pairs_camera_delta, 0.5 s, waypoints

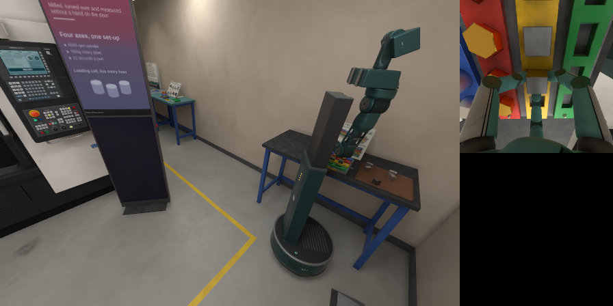R 853 17 1484, -3 88 48, -96 11 -25, 30, tips 0 -24 152, 23 13 152, -17 10 151. Base. Camera 775, 4 -86 -50

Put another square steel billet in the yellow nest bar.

position x=+0 y=+3 z=+1 rotation rx=+0.0 ry=+0.0 rz=-0.1 grip=-15 thumb thumb_x=+1 thumb_y=+17 thumb_z=-8 index index_x=-21 index_y=-15 index_z=-13 middle middle_x=+12 middle_y=-6 middle_z=-6 | base forward=+0 left=+0 turn_left=+0.0
